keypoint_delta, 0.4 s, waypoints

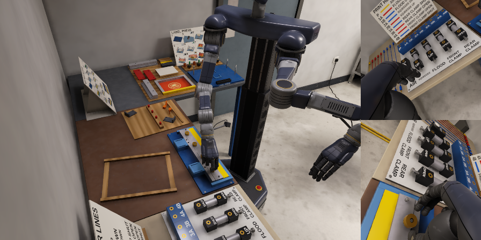R 143 933 883, 0 100 0, 15 0 -99, 33, tips 15 23 124, 23 71 125, 6 71 125, -10 40 66, -21 40 59. L 530 740 676, 0 100 0, 91 0 42, 96, tips 15 12 123, 21 -106 124, 4 -106 125, -13 -107 122, -28 -104 102. Base. Camera 1014, -1 60 80, 100 1 0

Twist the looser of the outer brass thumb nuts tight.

R501503499481499487520499513t500500500i500501500m500500500r500500500l500500500 L500500500500500500500500500 B500500500
